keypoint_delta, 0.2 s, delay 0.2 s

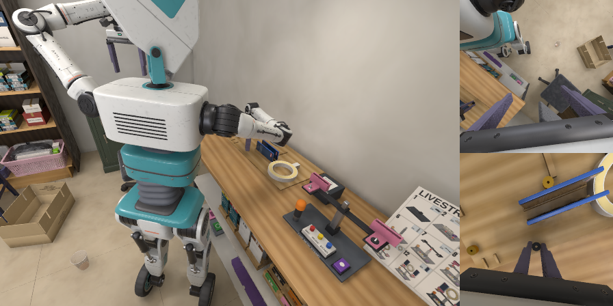R 151 676 1072, 0 100 1, -1 1 -100, 23. L -451 248 1011, 0 100 0, -98 0 19, 128. Base. Camera 720, 3 56 83, 100 -6 0

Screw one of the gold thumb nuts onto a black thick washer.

R533455431500501490500500509 L500500500 B500500500
